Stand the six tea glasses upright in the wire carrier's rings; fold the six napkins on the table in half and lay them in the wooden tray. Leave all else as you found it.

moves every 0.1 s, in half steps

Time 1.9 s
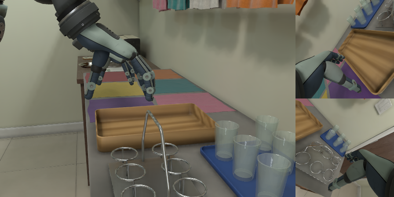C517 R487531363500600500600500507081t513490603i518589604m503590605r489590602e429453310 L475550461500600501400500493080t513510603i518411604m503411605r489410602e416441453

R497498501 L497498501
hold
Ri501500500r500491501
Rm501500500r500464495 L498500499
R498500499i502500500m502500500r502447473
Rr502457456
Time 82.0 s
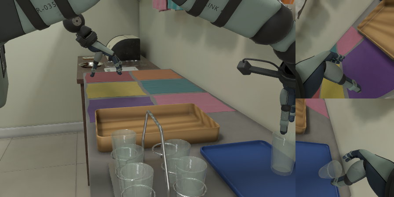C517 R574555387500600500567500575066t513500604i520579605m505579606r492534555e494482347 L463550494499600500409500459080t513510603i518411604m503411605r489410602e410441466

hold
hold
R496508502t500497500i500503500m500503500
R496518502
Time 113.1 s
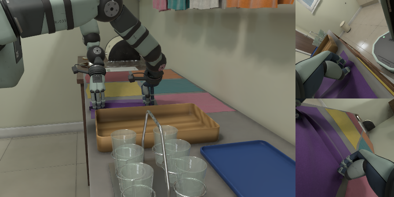C517 R498582502500600500479500598000t515530603i518542604m504537604r490538602e472493431 L452582494500600500480500598000t515462601i517451604m503463605r489462602e433469526

R498492499 L497492501
R498482499t502526487i499486493 L497482501t501481490
R496470500 L496472500
R496462500 L495464497t501481490
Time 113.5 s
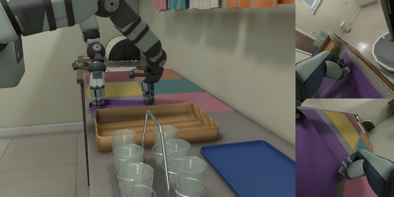C517 R498578502500600500479500598000t515531603i516542604m504536604r490538602e472490430 L452578494500600500480500598000t515462601i516450604m503463605r489462602e431465525

R497458498 L497460498i500514494
R499458497 L498458499
R501456498502500501500 L498456499
R500456500 L498456499
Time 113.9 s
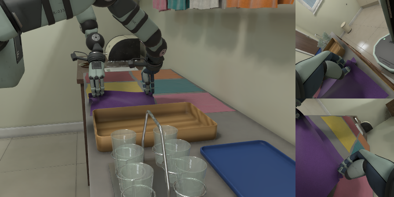C517 R498570502500600500479500598000t515532603i516542604m504536604r490538602e471484428 L452570494500600500480500598000t515462601i516450604m503463605r489462602e426458523

R498456499 L498458499
R498456499 L498458499
R497456498 L498456499
R497456498 L497456498
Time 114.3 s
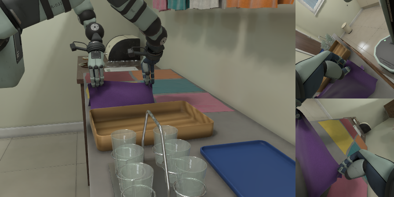C517 R498560502500600500479500598000t515532603i516542604m504536604r490538602e469479427 L452559494500600500480500598000t515462601i516450604m503463605r489462602e419452522

R498456499 L497458498502498501500t501481490
R498456499 L498458499
R499456497500502500500 L499458497
R499462497i500485492 L499462497
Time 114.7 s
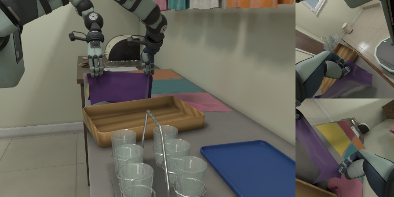C517 R498551502500600500480500598000t515532603i516542604m504536604r490538602e467474425 L452550494500600500479500598000t515462601i516450605m503463605r489462602e412446519

R498468499 L498468499
R498476499 L498476499
R498482499 L498484499
R498490499
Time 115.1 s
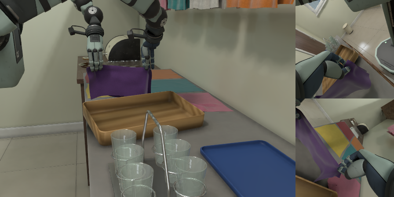C517 R498546502500600500480500598000t515532603i518542604m504536604r490538602e466471424 L452546494499600500479500598000t515461601i516450605m503463605r489462602e407444519

hold
hold
hold
L497498498
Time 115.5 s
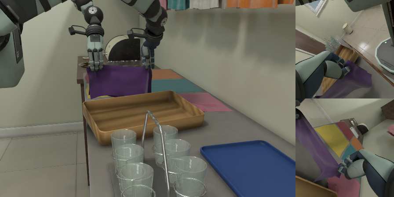C517 R498546502500600500480500598000t515532603i518542604m504536604r490538602e466471424 L452546494499600500479500598000t515461601i516450605m503463605r489462602e407444519

hold
hold
hold
hold
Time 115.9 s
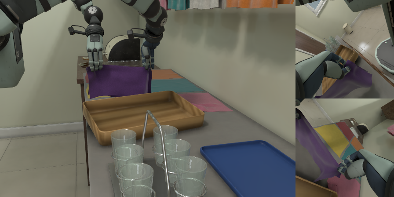C517 R498546502500600500480500598000t515532603i518542604m504536604r490538602e466471424 L452546494499600500479500598000t515461601i516450605m503463605r489462602e407444519

hold
hold
hold
hold
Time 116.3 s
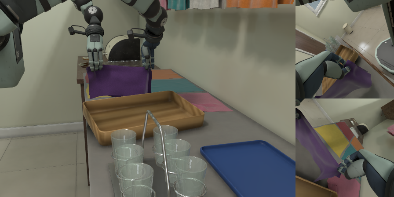C517 R498546502500600500480500598000t515532603i518542604m504536604r490538602e466471424 L452546494499600500479500598000t515461601i516450605m503463605r489462602e407444519

hold
hold
hold
R499498497 L499500495
R499500495500498500500 L501502491500498500500
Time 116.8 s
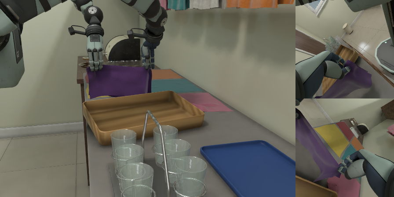C517 R498546502500600500480500598000t515532603i518542604m504536604r490538602e466471424 L452546494499600500479500598000t515461601i516450605m503463605r489462602e407444518

R500502493500496500500 L501504487500496500500
R500504493500496500500 L501506482501496498500
R499506490500496500500 L502506478501494498500
R499508490500494500500 L504508474498494499500
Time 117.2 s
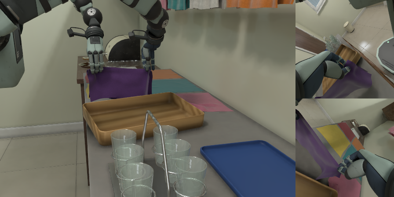C517 R498548501500600500477500597000t515532603i518542604m504536604r490538602e467472424 L453547491500600501475499597000t515461601i516450605m503463605r489462602e409444517

R499510490500494500500 L504508474498494499500
R500508488500494500500 L504508474500494500500
R500508488500494500500 L502508473500492500500
R499508490500494500500 L503510472500492500500
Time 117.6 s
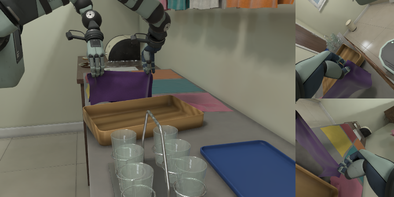C517 R499550499500600500472500596000t515532603i518543604m504535604r490538602e468473423 L454550485500600500470500595000t515461601i516450605m503463605r489462602e411444515

R499512495500494500500 L503512476500492500500
R497516498500492500500 L501516482501492498500
R494518506500492500500 L500520493501492498500
R494518513501492498500 L497520501500492500500
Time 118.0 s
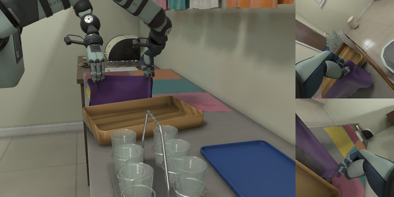C517 R498553499499600500467500595000t515532603i518543604m504535604r490538602e469476424 L455553482500600500465500594000t515461601i516450605m503463605r489462602e415446513

R494520517501494498500 L496520507498492499500
R494518517500494500500 L497520510498494499500
R492518516500494500500 L495518511500496500500
R492518516 L494518513
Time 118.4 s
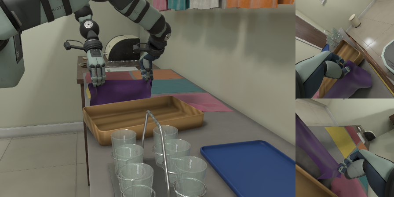C517 R497558504500600500462500593000t516533603i518543605m504535604r490538602e470481428 L454558484500600500461500592000t515461601i516450605m503463605r489462602e418448515

R494518517500498500500 L493518515500498500500
R495516516500498500500 L495518516
R494516517 L495518516
R494518517501498498500 L494518517
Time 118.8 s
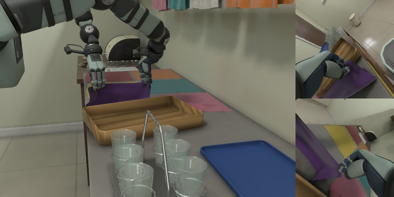C517 R497562507500600500462500592000t516533603i518543605m504535604r490538602e470486431 L454562488500600500460500592000t515461601i516450605m503463605r489462602e420451518

R492518516 L494518517
R492518516500498500500 L495516516
R493516515 L495518516
R493518515500498500500t501524488 L495518516
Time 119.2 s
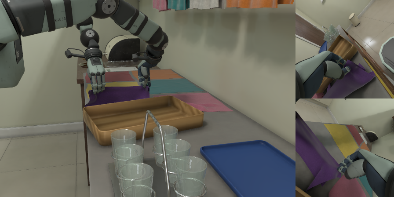C517 R495566512500600500460500592000t516533603i518543605m504535604r490538602e469491435 L452567492500600500460500592000t515461601i516450605m503463605r489462602e422454522

R493518515 L495518516
R493520515 L495520516
R494520513 L494520513
R495520511i498483492 L495520511
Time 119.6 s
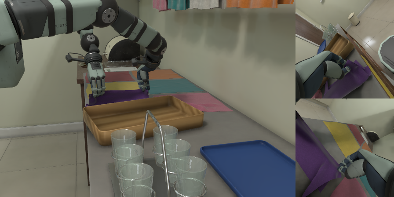C517 R494571515500600500460500592000t516533603i518544605m504535604r490538602e468497438 L452571496500600500460500592000t515461601i516450605m503463605r489462602e424458525

R495520509 L495522511
R495522509 L495522511
R495522509 L497522510
R496520507t501524487 L497522510501498498500
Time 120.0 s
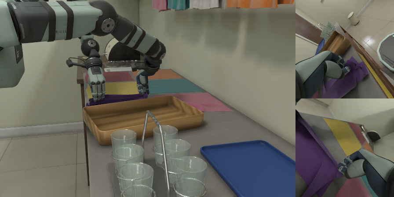C517 R494576518500600500460500592000t516534603i519544605m504534603r490538602e467502440 L451576499500600500460500592000t515461601i516450605m503463605r489462602e426462528

R494518506 L497520510
R495516504i497482491 L496514507
R498510503 L498510503
R497506501 L499508502
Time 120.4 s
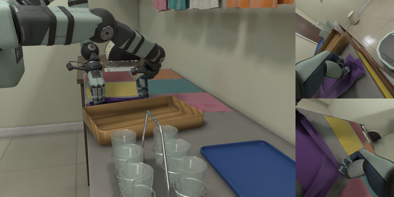C517 R493579519500600500460500592000t516534603i518544605m504534603r490538602e466507442 L451580500501600500460500591000t515461601i516450605m503463605r489462602e428465531

R497502498
hold
hold
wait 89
R498498499 L497498501500502500500
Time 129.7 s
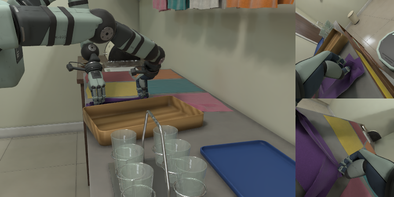C517 R493580519500600500460500592000t516534603i518544605m504533603r490538602e466507442 L451580501500600500460500591000t515461601i516450605m503463605r489462602e428466531

L497498505500504500500
R497500501500502500500 L497500510500504500500
R496498502500504500500 L496500514500506500500
R496498502500506500500 L495498520500508500500
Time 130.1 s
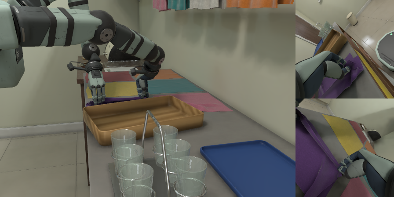C517 R493580520500600500461500592000t516534603i518544605m504533603r490538602e466508443 L450580503500600500463500593000t515461601i516450605m503463605r489462602e428466532

R496498502501506498500 L494498522500508500500
R496498502501506498500 L494498522500508500500
R496498502500506500500 L494500522500510500500
R496498502500506500500 L495500520500508500500
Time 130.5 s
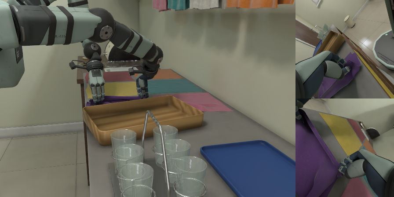C517 R493580521500600500466500594000t516534603i518544605m504533603r490538602e465507443 L449580508500600499469501595000t515461601i516450605m503463605r489462602e426466534

R496498502500506500500 L497500517502506501500
R497498501 L497498512502504501500
R497498501503502499500 L498498508500504500500
hold
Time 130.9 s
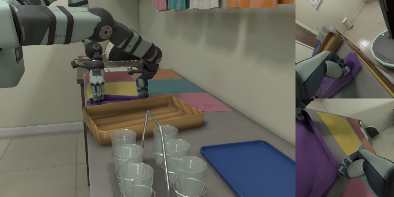C517 R493580522500600500468500595000t516534603i518544605m504533602r490538602e465507443 L448580511500600500473500596000t515461601i516450605m503463605r489462602e426467535

hold
hold
Rt500521490i498485493m500499499r499503500
Rt498506497i499498498m499510502r499509501
Rt497488501i499516501m499524503r499521501
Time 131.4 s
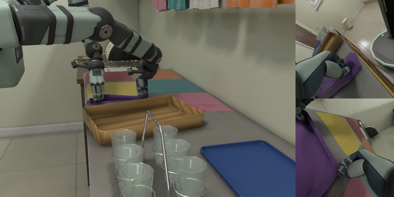C517 R493580522500600501468500595000t516534603i518545605m504534602r489541602e465506443 L448580511500600499473500596000t515461601i516450605m503463605r489462602e426467535

Rt496481502i499518500m499527503r500520500
Rt497479502i500517500m500520501r501513499
Rt499489501m500511500r501508499
Ri500503500r500505500
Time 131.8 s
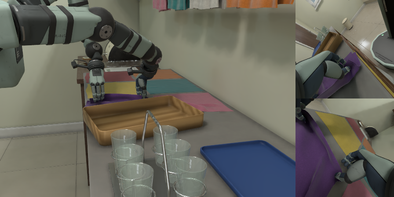C517 R493580523500600501468500595035t512515604i518563605m503562605r490561602e465506443 L448580511500600499473500596000t515461601i516450605m503463605r489462602e426467535

hold
Rt500501500
hold
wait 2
R498488496
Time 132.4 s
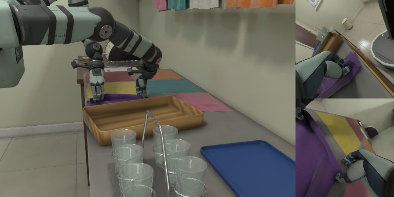C517 R493580522500600500468500595036t513515605i518564606m503564605r489564602e465506443 L448580511500600499473500596000t515461601i516450605m503463605r489462602e426467535

R498478496
R498466496500502500500
R496456495
R498446492
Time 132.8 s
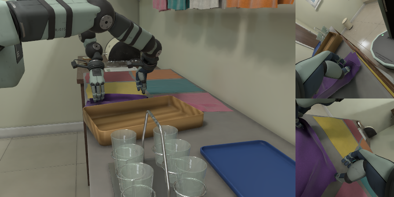C517 R493572522500600500469500595036t513515605i518564606m503564605r489564602e466500442 L448580511500600499473500596000t515461601i516450605m503463605r489462602e426467535

R499442486
R502452466497496501500
R503468445497494501500
R505482435500494500500
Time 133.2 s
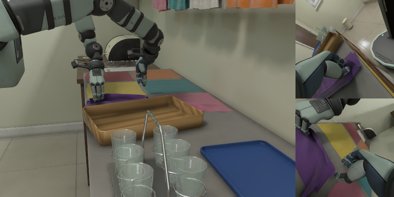C517 R494563514500600499467501594036t513515605i518564606m503564605r489564602e467489437 L448580511500600499473500596000t515461601i516450605m503463605r489462602e426467535

R507490431502492501500
R505494430499492502500
R507494431500492500500
R507494431500492500500e514478454
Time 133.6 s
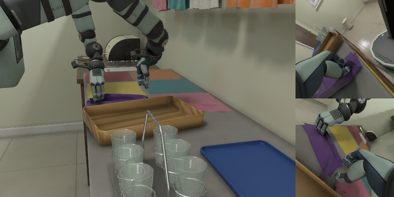C517 R496562500500600500461500592036t513515605i518564606m503564605r489564602e470481428 L448580511500600499473500596000t515461601i516450605m503463605r489462602e426467535

R506496433500492500500
R504506444499494502500
R503516460499496502500
R500522477
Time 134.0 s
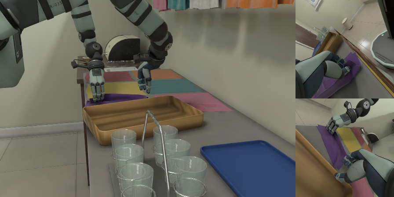C517 R497564490500600500458500591036t513515605i518564606m503564605r489564602e472479421 L448580511500600500473500596000t515461601i516450605m503463605r489462602e426467535

R499520490
R498512496
hold
hold
hold
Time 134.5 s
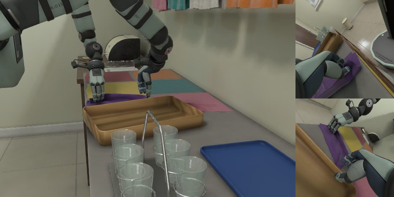C517 R497567489499600499458500591036t513515605i518564606m503564605r489564602e473480421 L448580511500600499473500596000t515461601i516450605m503463605r489462602e426467535

R498506499
R500514500501500498500
R501522498
R499526497
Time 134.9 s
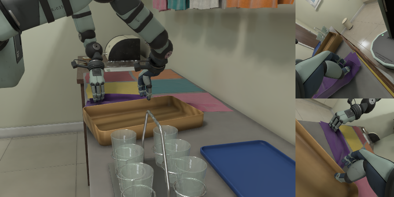C517 R497570489500600500458500591036t513515605i518564606m503564605r489564602e473482422 L448580511500600499473500596000t515461601i516450605m503463605r489462602e426467535

R498530499
R498530499
R498524499
R498516499501498498500
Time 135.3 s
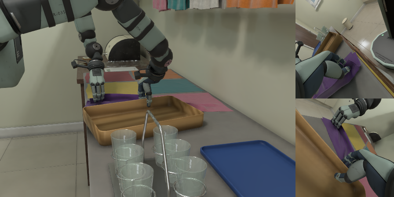C517 R497576490500600500458500591036t513515605i518564606m503564605r489564602e474486423 L448580511500600499473500596000t515461601i516450605m503463605r489462602e426467535

hold
R499502497500500500500
hold
hold
Rt500502500i500497500m500498500r500498500
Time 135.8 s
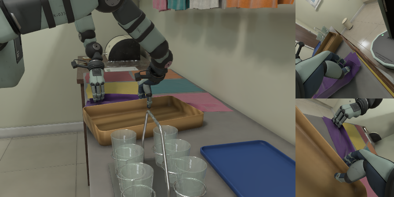C517 R497577489500600500457500590036t513515605i518564606m503564605r489564602e474487423 L448580511500600499473500596000t515461601i516450605m503463605r489462602e426467535

Rt500505500i500494500m500495500r500494500
Rt500505500i500494500
Rt500505500i500494500m500495500r500494500
Rt500504500i500494500m500495500r500494500
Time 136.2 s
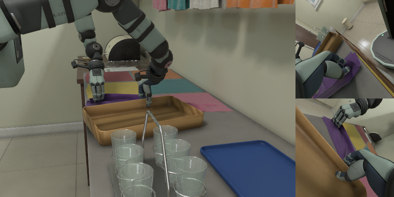C517 R497577489500600500457500590024t513521605i518556606m503558605r489557602e474487423 L448580511500600499473500596000t515461601i516450605m503463605r489462602e426467535

Rt500504500i500494500m500495500r500494500
R497498498t500504500i500494500m500495500r500494500
Rt500504500i500493500m500495500r500494500
Rt500505500i500493500m500495500r500494500
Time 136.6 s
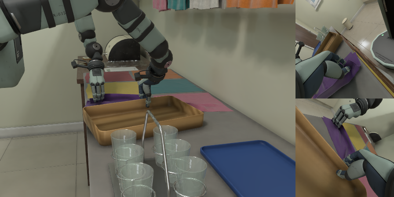C517 R497577490500600500457500590013t513525605i518549606m503552605r489550603e474487423 L448580511500600499473500596000t515461601i516450605m503463605r489462602e426467535

Rt500505500i500496500m500495500r500494500
Rt500505500i500499499m500495500r500494499
Rt500505500m500495500r500495499
Rt500505500m500495500r501499499
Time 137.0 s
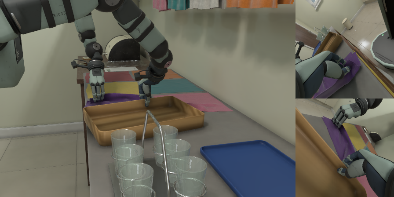C517 R497577490500600500457500590004t513530605i518547605m503546605r489545603e474487424 L448580511500600499473500596000t515461601i516450605m503463605r489462602e426467535

Rt500505500m500495500
Rt501511496i500494498m500497498r501497499
Rt502521490i499487495m501495496r500497499
Rt504529483i499483492m501491494r500495498
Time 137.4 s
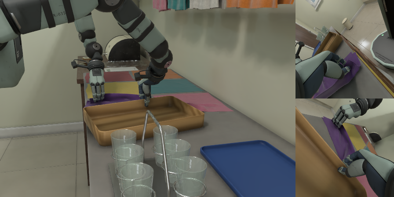C517 R497577489500600500457500590000t513533605i518545605m503545605r489545602e474487423 L448580511500600499473500596000t515461601i516450605m503463605r489462602e426467535

Rt504528485i499485493r501495498
hold
Ri501485493r501495498
Rt504528485
hold
R499494497
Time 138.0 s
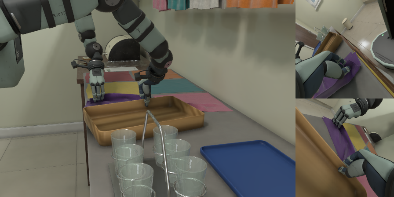C517 R497577489500600500457500590000t513533604i516544604m504544605r489544602e474487423 L448580511500600499473500596000t515461601i516450605m503463605r489462602e426467535

R499488497
R499486497
R499486497500502500500
R498486496
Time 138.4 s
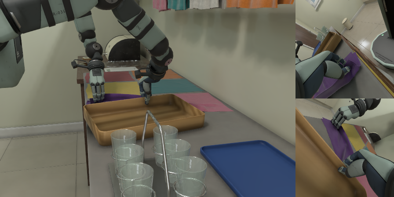C517 R497575489500600500457500590000t513533604i516544604m504544605r489544602e474486423 L448580511500600499473500596000t515461601i516450605m503463605r489462602e426467535

R501486494500502500500
R502488492500504500500
R505492489
R505496489500504500500
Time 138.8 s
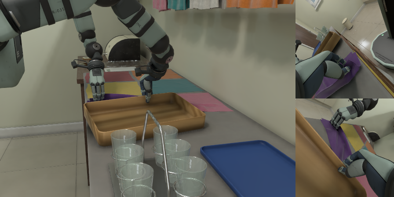C517 R498573488500600500459500591000t513533604i516544604m504544605r489544602e474484422 L448580511500600499473500596000t515461601i516450605m503463605r489462602e426467535

R506498487500504500500
R506498487500504500500
R505496489500504500500
R505496489500504500500
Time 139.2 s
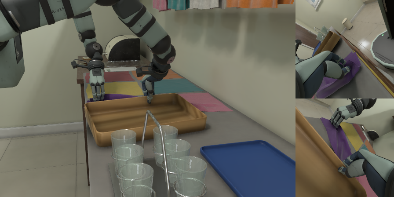C517 R500573486500600500461500592000t513533604i516544604m504544605r489544602e474484420 L448580511500600499473500596000t515461601i516450605m503463605r489462602e426467535

R505498489500504500500
R505498489500504500500
R505498489500504500500
R506498487500504500500
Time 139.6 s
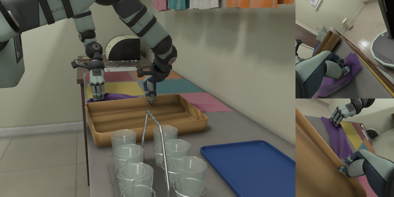C517 R501573484500600500464500593000t513533604i516544604m504544605r489544602e475483419 L448580511500600499473500596000t515461601i516450605m503463605r489462602e426467535

R506498487500504500500
R506496490
R506496490501504498500
R506498487
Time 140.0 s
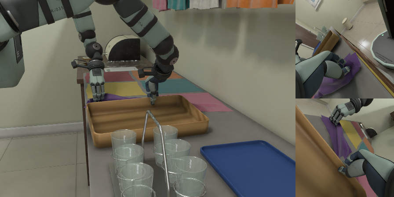C517 R503573482500600500466500594000t513533604i516544604m504544605r489544602e475483417 L448580511500600499473500596000t515461601i516450605m503463605r489462602e426467535

R506498487500504500500
R505498489500504500500
R505498489500504500500
R505498489500504500500
